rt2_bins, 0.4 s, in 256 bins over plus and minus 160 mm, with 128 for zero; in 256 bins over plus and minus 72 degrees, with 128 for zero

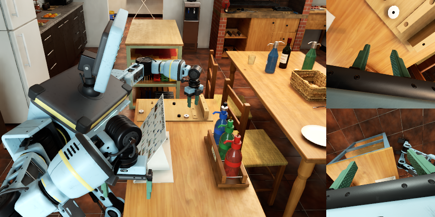R 421 -298 358, 0 -1 -100, -94 -34 0, 110. L 357 630 154, 1 0 -100, 55 84 0, 45. Base. Camera 699 -749 941, -31 80 -50, 93 37 2

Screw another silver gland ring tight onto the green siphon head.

0 128 128 128 128 128 128 0 97 166 77 128 128 149 150 128 128 128
